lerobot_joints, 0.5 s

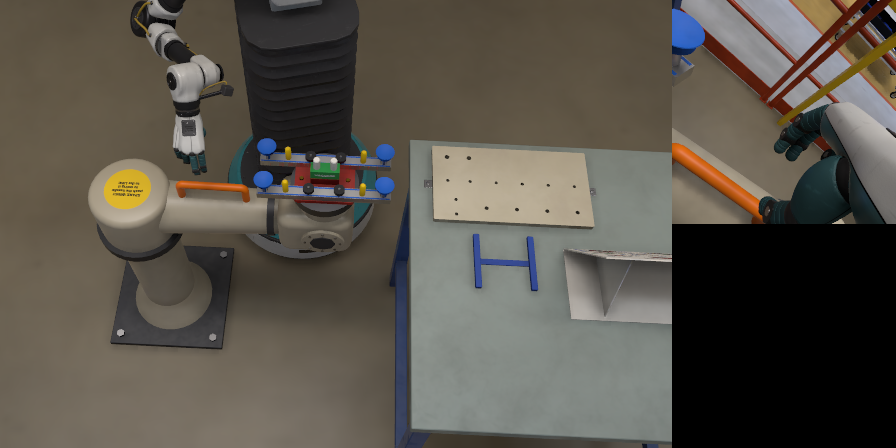R joints -17 38 134 17 -77 35, 358 -327 938, 0 0 -100, 99 -15 0, 43, tips 15 18 124, 23 76 125, 7 76 126, -10 40 66, -22 39 59. Torso joints 409. Base. Camera 1437 -247 2524, -46 12 -88, 22 98 2
{"j1.pos": -17.5, "j2.pos": 38.0, "j3.pos": 134.4, "j4.pos": 16.8, "j5.pos": -77.1, "j6.pos": 34.5, "grip.pos": 45, "thumb_x.pos": 15.1, "thumb_y.pos": 17.5, "thumb_z.pos": 124.3, "index_x.pos": 23.3, "index_y.pos": 75.8, "index_z.pos": 125.3, "middle_x.pos": 6.8, "middle_y.pos": 76.2, "middle_z.pos": 125.6, "ring_x.pos": -9.7, "ring_y.pos": 40.4, "ring_z.pos": 66.0, "little_x.pos": -21.7, "little_y.pos": 38.9, "little_z.pos": 59.4, "t1.pos": 408.5, "forward.pos": 0.0, "left.pos": 0.0, "turn_left.pos": 0.0}

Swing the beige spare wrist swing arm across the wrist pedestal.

{"j1.pos": -18.2, "j2.pos": 40.5, "j3.pos": 135.8, "j4.pos": 16.9, "j5.pos": -76.2, "j6.pos": 37.1, "grip.pos": 46, "thumb_x.pos": 15.2, "thumb_y.pos": 18.0, "thumb_z.pos": 124.3, "index_x.pos": 23.3, "index_y.pos": 75.5, "index_z.pos": 125.3, "middle_x.pos": 6.8, "middle_y.pos": 76.3, "middle_z.pos": 125.6, "ring_x.pos": -9.8, "ring_y.pos": 40.7, "ring_z.pos": 65.4, "little_x.pos": -21.5, "little_y.pos": 38.8, "little_z.pos": 58.9, "t1.pos": 356.1, "forward.pos": 0.0, "left.pos": -0.2, "turn_left.pos": 0.0}
